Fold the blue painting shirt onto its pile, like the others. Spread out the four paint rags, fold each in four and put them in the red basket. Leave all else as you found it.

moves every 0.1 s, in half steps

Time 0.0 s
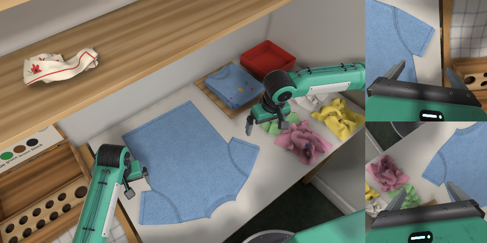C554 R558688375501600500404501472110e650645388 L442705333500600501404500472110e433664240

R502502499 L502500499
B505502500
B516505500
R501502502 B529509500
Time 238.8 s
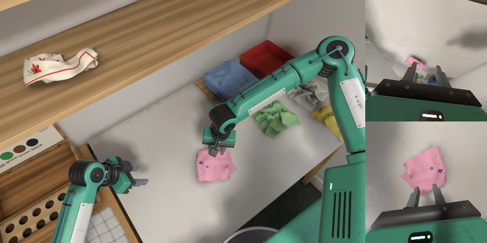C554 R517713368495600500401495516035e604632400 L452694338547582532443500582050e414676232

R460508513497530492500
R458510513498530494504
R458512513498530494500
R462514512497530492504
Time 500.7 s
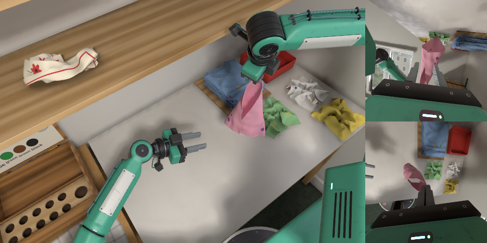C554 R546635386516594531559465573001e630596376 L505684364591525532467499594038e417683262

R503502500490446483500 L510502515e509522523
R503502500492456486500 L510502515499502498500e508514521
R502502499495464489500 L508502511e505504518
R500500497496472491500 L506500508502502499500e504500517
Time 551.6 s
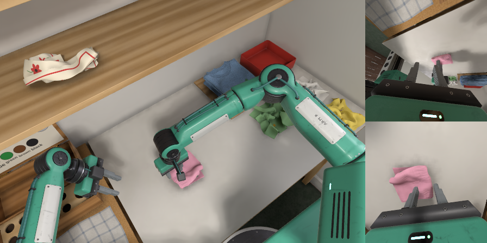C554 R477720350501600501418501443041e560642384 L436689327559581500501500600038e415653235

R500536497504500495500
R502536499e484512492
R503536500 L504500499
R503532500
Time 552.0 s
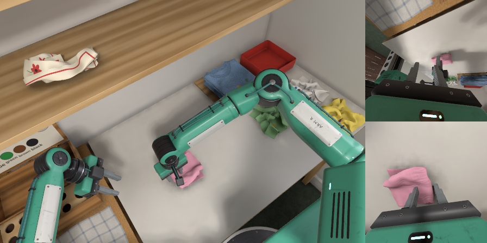C554 R477728350504600503418505443041e557645382 L436689327559581500501500600038e415653235

R503526498500500500500
R502518499502500499494
R504510502
R507504503500500500492
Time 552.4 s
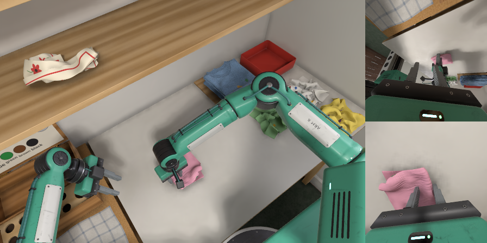C554 R477732350505600503418506443035e556647382 L436689327559581500501500600038e415653235

R510502503
R510502503500500500492
R508502504
R508502504501500502493
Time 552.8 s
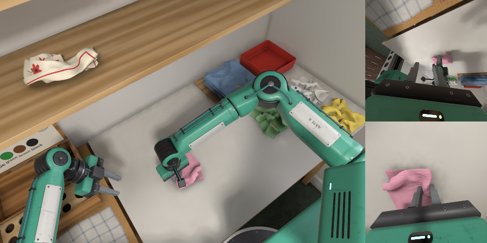C554 R478732351505600503418506443021e557647383 L436689327559581500501500600038e415653235

R510502503
R510504503498500501493
R508502504500500500493
R508502504500500500494
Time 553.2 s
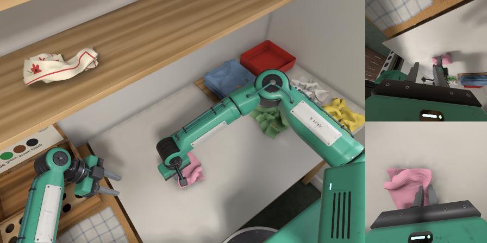C554 R479732352504600503418505443012e559646384 L436689327559581500501500600038e415653235

R507500503500500500494
R506500501500500500495
R503500500500500500495
R502500499500500500495
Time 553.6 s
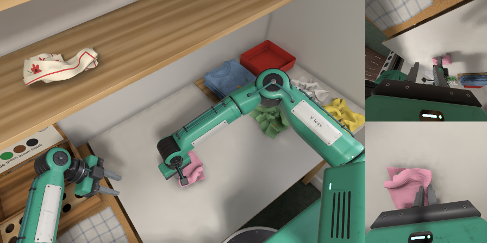C554 R480731352504600503418505443010e559646385 L436689327559581500501500600038e415653235

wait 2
R503502500
R506494501
R507480503
R511460505498500501500
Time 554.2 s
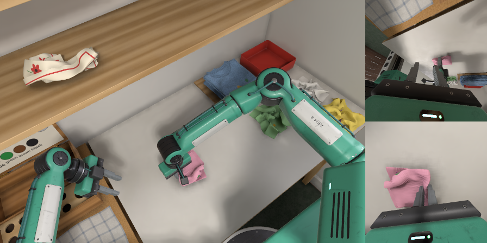C554 R480729353504600503418505443010e560645385 L436689327559581500501500600038e415653235

R517444510e526468509
R524430513498502504500e534456510
R529424516498506504500e542454512
R534422520500508503500
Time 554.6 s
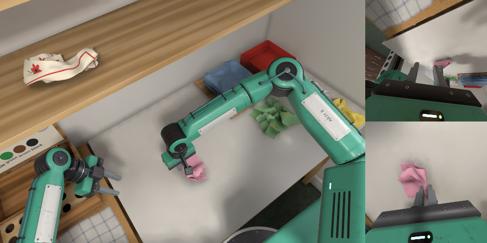C554 R484715355502600502417503445010e568637387 L436689327559581500501500600038e415653235

R539420524498510501500
R542428529497512502500
R545442529498514504500
R549456531500520503500e555470512
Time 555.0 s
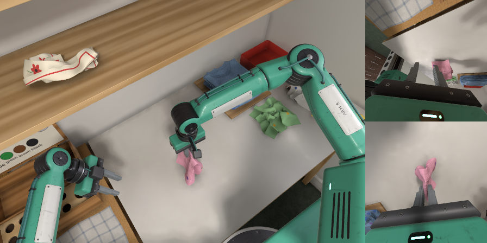C554 R493700361500600500412500452010e580630391 L436689327559581500501500600038e415653235

R552468532500528500500e554472511
R554474535500532500500e557476511
R557480536500534500500e557482511
R559482539499534498500e561484511
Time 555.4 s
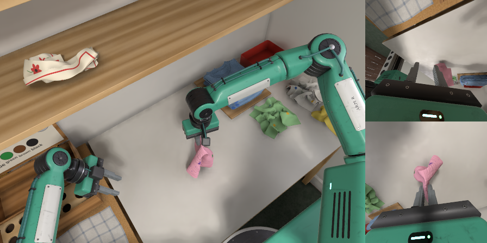C554 R502694368499600500405500470010e593624394 L436689327559581500501500600038e415653235

R562484539499534498500
R563486541500534500500
R563490541500534500500
R563492541500534500500
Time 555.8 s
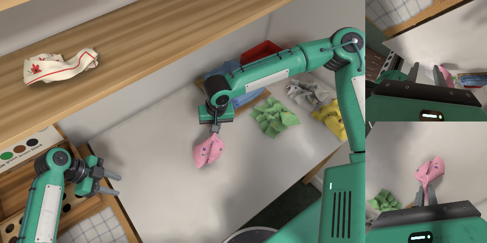C554 R517690378500600500400500498010e608622396 L436689327559581500501500600038e415653235

R563494541502534499500e563492502
R563496541502534499500e562492498
R563496544500534500500e563498499
R564498543500534500500e563504499
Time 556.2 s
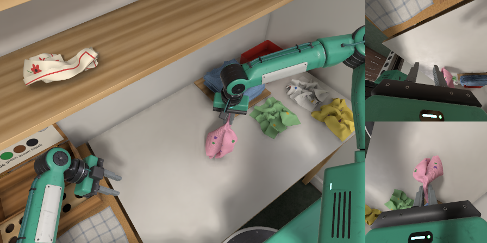C554 R530689387500600500403500523010e622621396 L436689327559581500501500600038e415653234

R564498545500534500500e562504498
R564500545499534498500e561506496
R564498545500534500500e560506494
R563500544500532500500e557508494
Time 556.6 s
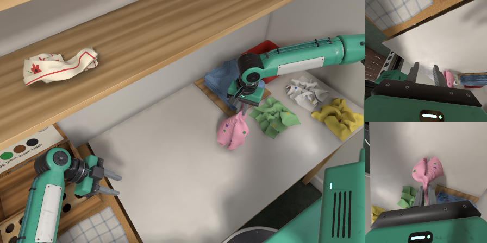C554 R543689397500600500412500547010e636623395 L436689327559581500501500600038e415653234

R560500543500530500500e551510493
R551500537502526499500
R538500527502520499500
R526502516500512500500
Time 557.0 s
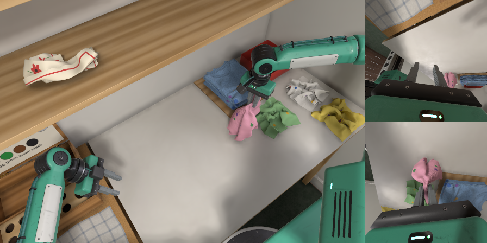C554 R554688405500600500423500563010e647625394 L436689327559581500501500600038e415653235

R512502506500506500500
hold
hold
hold
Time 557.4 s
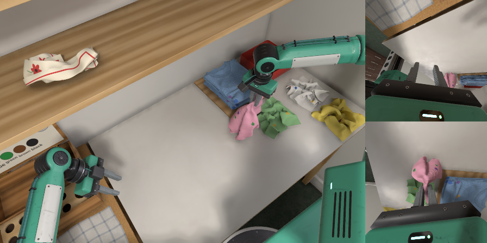C554 R555688406500600500424500565010e648625394 L436689327559581500501500600038e415653235

hold
hold
hold
hold
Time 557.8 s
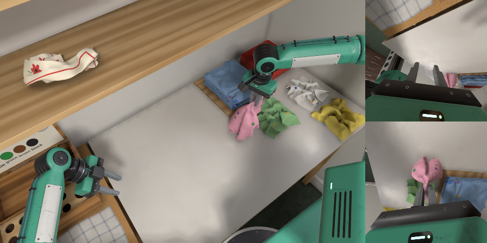C554 R555688406500600500424500565010e648625394 L436689327559581500501500600038e415653235

hold
hold
hold
hold
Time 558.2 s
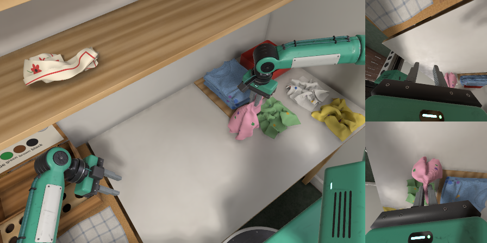C554 R555688406500600500424500565010e648625394 L436689327559581500501500600038e415653235

hold
hold
hold
R490500490500496500500
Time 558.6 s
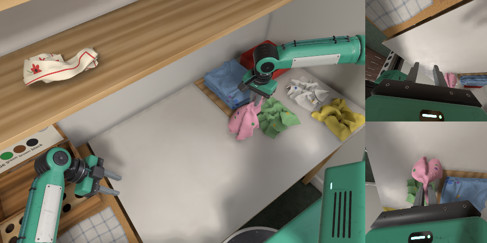C554 R555688406500600500424500565010e648625394 L436689327559581500501500600038e415653235

R476500480500492500500
R458498468500488500500
R445498460500484500500e442480504
R437500456500482500500e432478504
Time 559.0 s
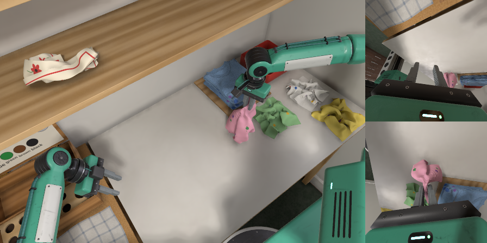C554 R546688400500600500419500559010e639623395 L436689327559581500501500600038e415653235

R433500454500482500500e429484504
R432500452500480503500e426488503
R433500454500480503500
R433502454500482500500
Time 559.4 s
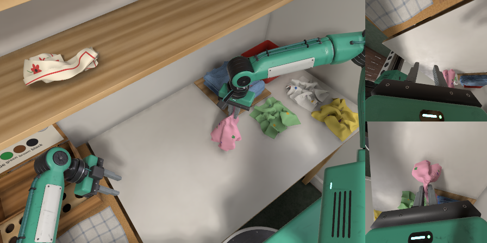C554 R533688391500600500412500548010e624620395 L436689327559581500501500600038e415653235

R431504458500482500500
R427506463501482502500
R426512469500484503500e418502492
R423516474498484501500e416506488
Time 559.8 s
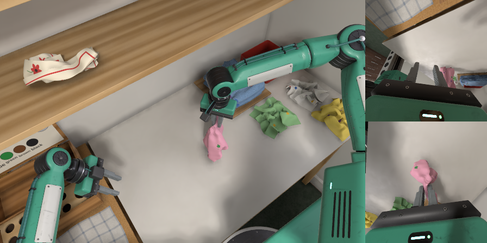C554 R516689382500600500406500534010e607619395 L436689327559581500501500600038e415653235

R421518478500482500500e413514488
R422522479501482502500e415516487
R423522481501484502500
R425524484501484502500
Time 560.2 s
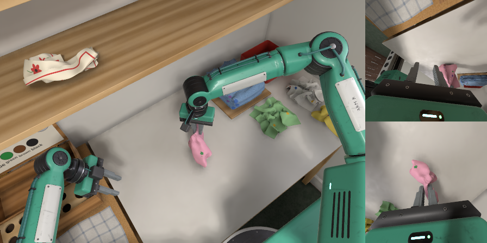C554 R498693378501600500403500522010e589623392 L436689327559581500501500600038e415653235

R426528486498484501500
R426532489500486503500
R428538492501488502500
R429544494501486502500e424536473
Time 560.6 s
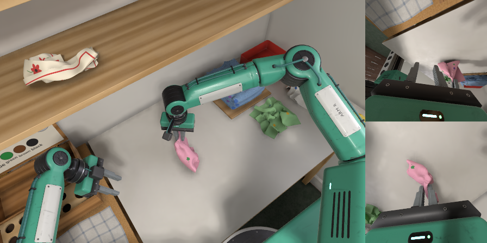C554 R482700375500600500401500512010e573630388 L436689327559581500501500600038e415653235

R431548495501486502500
R432548497501488502500
R436552499501488502500
R438554499501490502500
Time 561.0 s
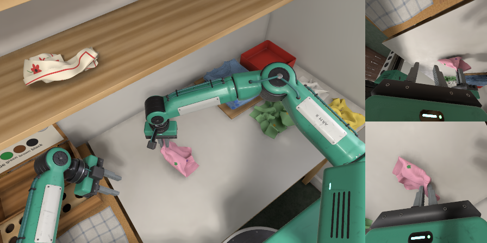C554 R466710374500600500400500502010e559640382 L436689327559581500501500600038e415653235

R441556500500492500500
R445556502501494502500
R452556502501496502500e450550460
R465544503e460540464
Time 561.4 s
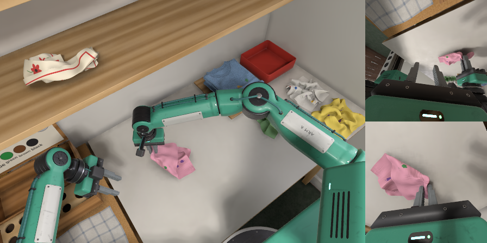C554 R454722375501600500400501497010e547652374 L436689327559581500501500600038e415653235

R477530502501498502512e470528472
R487516502
R493506500500498500526
R496500501
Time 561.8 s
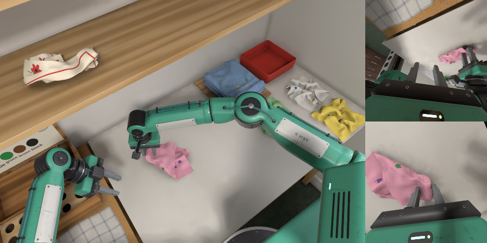C554 R450726375501600500400501496036e542656370 L436689327559581500501500600038e415653235

R494492499
R499478498
R502462499501500502503
R504446499
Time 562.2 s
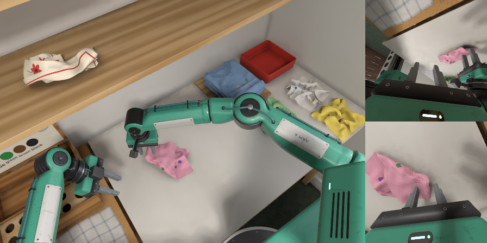C554 R449722375500600500400500495039e542654369 L436689327559581500501500600038e415653235

R504438499500502500500
R510442500500506500500
R522452499500510500500
R541460503500514500500e535458525
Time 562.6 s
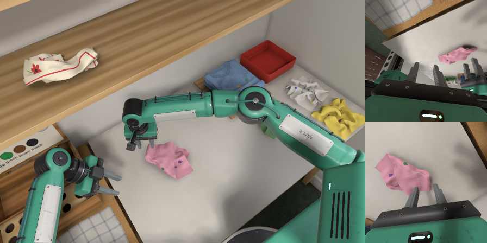C554 R450711375500600501400500498039e544648371 L436689327559581500501500600038e415653235

R558464506498514501500e549454539
R579468508498514501500e567450550
R595474509500514500500
R603480510500514500500
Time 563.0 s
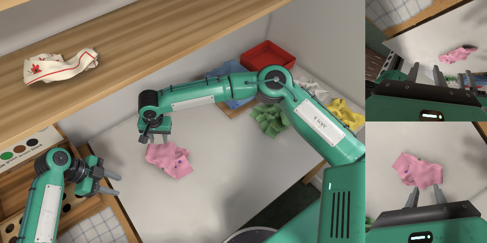C554 R466703377500600500401500510039e559636381 L436689327559581500501500600038e415653235

R603486510499514498500
R589494508499510498500e570472534
R565500505499506498500
R536502502
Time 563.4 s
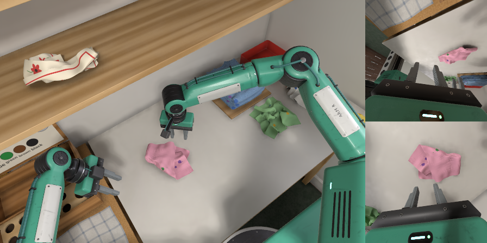C554 R484701379500600500402500518039e576630389 L436689327559581500501500600038e415653234

R514502500500502500500
hold
R502500499
hold
hold
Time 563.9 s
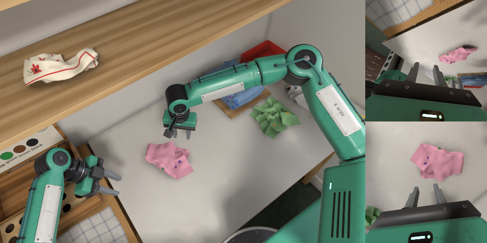C554 R485701379500600500402500519039e577630390 L436689327559581500501500600038e415653235

R519498506500502500500
R538494515500504500500
R561488523500508500500
R575486530500512500500e567482519
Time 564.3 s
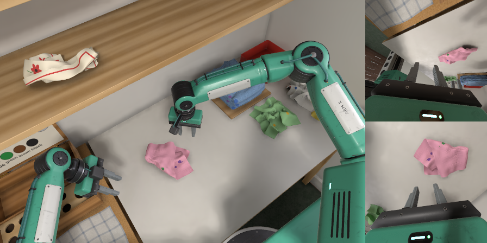C554 R492700382500600500402500522039e584628393 L436689327559581500501500600038e415653235

R588484538500514500500e582480518
R592484540500514500500e587486519
R593486545500516500500e589492518
R591488546500516500497e585494513
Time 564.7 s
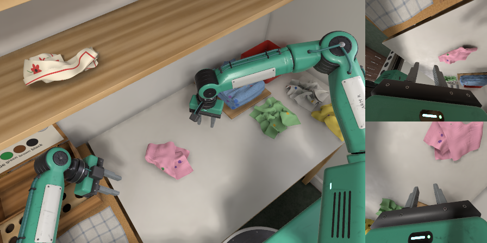C554 R511696390500600500405499532039e603625397 L436689327559581500501500600038e415653234

R591490546499514498500e585496509
R590490547499514498500e585500506
R589492550500514500500e583504503
R589494553500516500500e582508501
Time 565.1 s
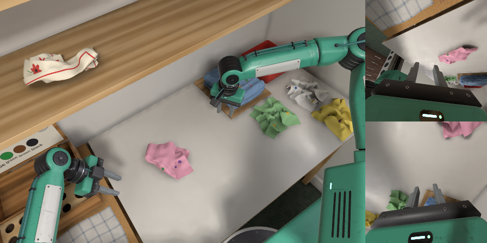C554 R530694401500600500409500542036e623625398 L436689327559581500501500600038e415653234

R587496554500516500500e578510499
R585498555502514499500e574512497
R584502556502514499500e569514493
R583502559500516500500e566518493
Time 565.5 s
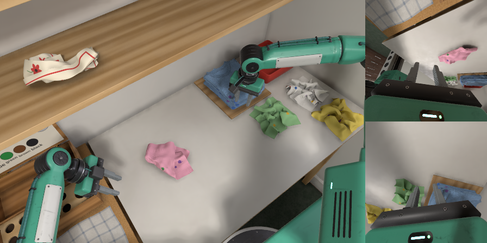C554 R548693413500600500415500552036e640628397 L436689327559581500501500600038e415653234

R583502562500516500500e560518492
R582502564500516500497e556516490
R581504565500516500500
R579504567500516500500
